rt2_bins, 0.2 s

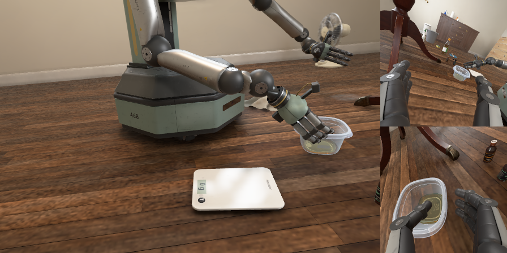R 593 -57 108, 63 47 -62, 44 -87 -21, 46, tips 0 -33 145, 23 31 147, 0 31 147, -23 31 147. L 505 495 234, 63 -77 -7, -73 -62 30, 126, tips 0 76 145, 23 -74 147, 0 -74 147, -23 -74 147. Camera 725 -811 430, -59 70 -40, 78 62 -7

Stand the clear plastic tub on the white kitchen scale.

0 135 136 104 127 128 129 174 128 126 128 128 130 128 128 130 128 128 130 128 128 128 128 128 128 128 0 128 128 128 128 128 128 128 128 128 128 128 128
